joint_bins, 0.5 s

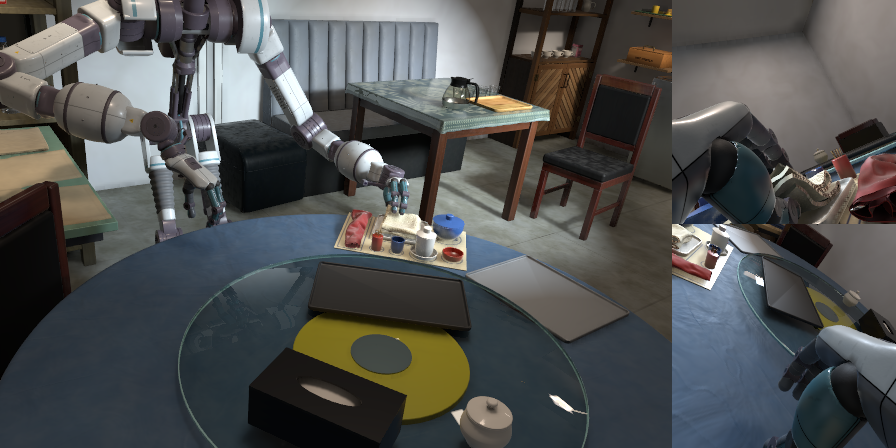R joints 85 58 -82 115 46 -48 40, 672 -162 111, 4 3 -100, 87 49 5, 58, tips 21 19 154, 30 97 155, 5 97 155. L joints 20 31 10 83 132 -38 -94, 717 447 49, 73 -43 -53, -53 14 -84, 25, tips 21 -35 153, 30 -80 154, 6 -81 154. Torso joints 483. Base. Camera 2048 -608 794, -76 48 -43, 49 86 9

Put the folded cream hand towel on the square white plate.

128 128 128 128 128 128 128 126 128 128 128 128 128 128 128 128 128 129 129 127 129 127 129 130 80 128 132 128 128 124 128 128 124 128 128 128 128 128
